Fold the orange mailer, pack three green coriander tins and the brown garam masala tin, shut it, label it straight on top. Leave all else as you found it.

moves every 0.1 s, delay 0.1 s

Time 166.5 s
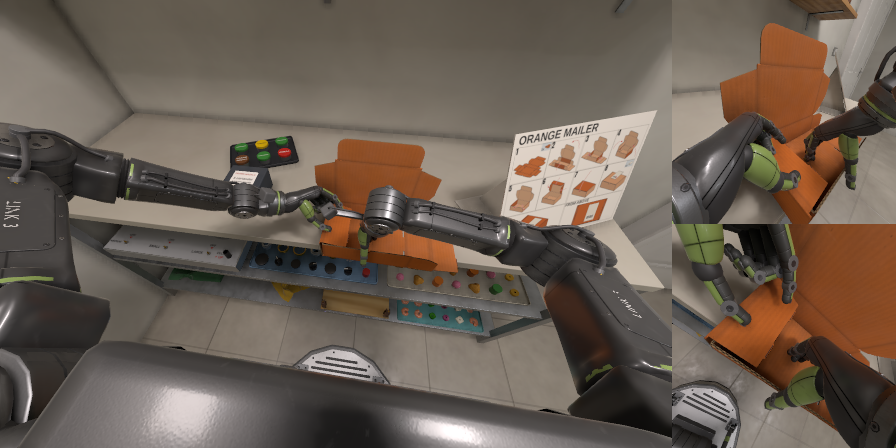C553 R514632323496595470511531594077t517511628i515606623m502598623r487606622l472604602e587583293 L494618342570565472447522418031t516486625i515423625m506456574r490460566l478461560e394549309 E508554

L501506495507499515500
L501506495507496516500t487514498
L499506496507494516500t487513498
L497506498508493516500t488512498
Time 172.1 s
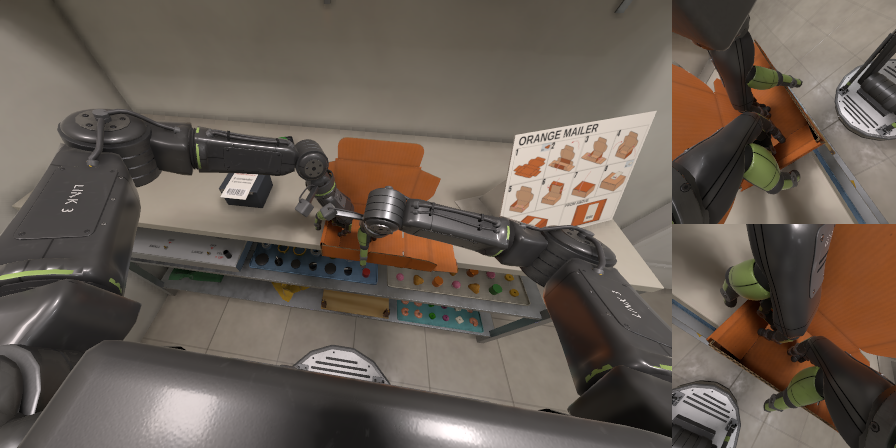C553 R514632323496595470511531594079t517508628i515606623m502598623r487605622l472604602e587584293 L491628340468595506406468514030t515484624i515422625m507456574r490460566l478461560e417551321 E508554

hold
L499501500t500495500
Li500500501
Lt500495500
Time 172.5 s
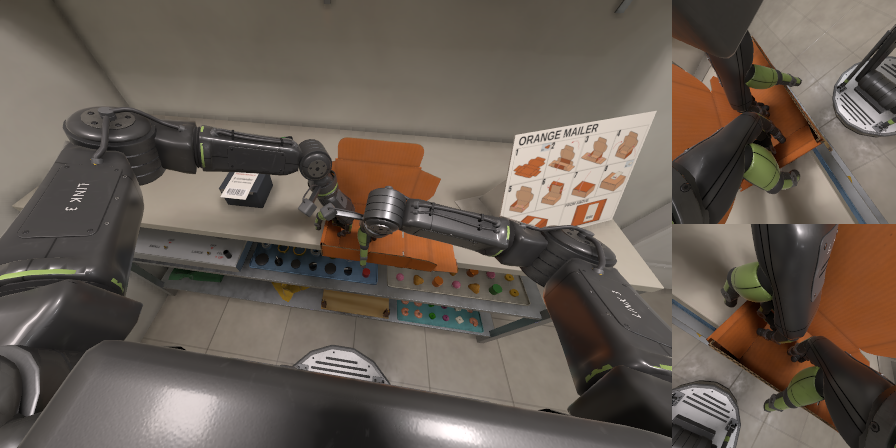C553 R514632323496595470511531594079t517508628i515606623m502598623r487605622l472604602e587584293 L491628340467594506407466514028t515483625i515422625m507456574r490460566l478461560e418551321 E508554

Lt500495500
hold
Lt499496500
Lt499496500
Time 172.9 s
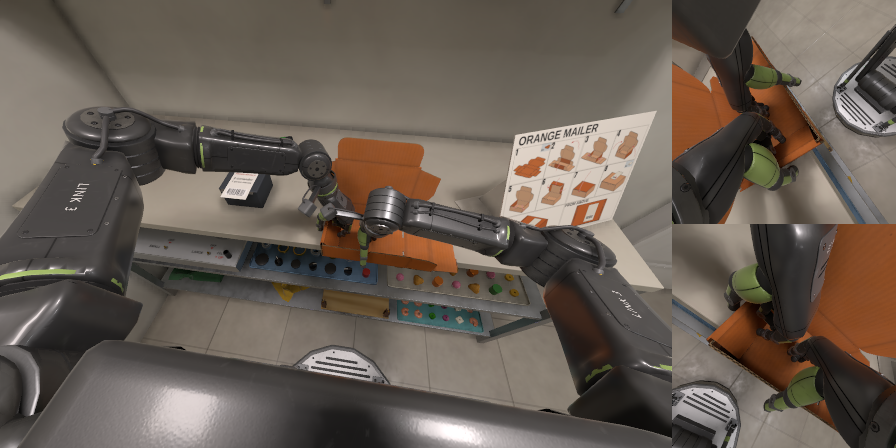C553 R514632323496595470511531594079t517508628i515606623m502598623r487605622l472604602e587584293 L491628340467594506407466514023t515477625i515422626m507456574r490460566l478461560e418551321 E508554

Lt500496500
Lt500496500
Lt500496500
Lt500496500
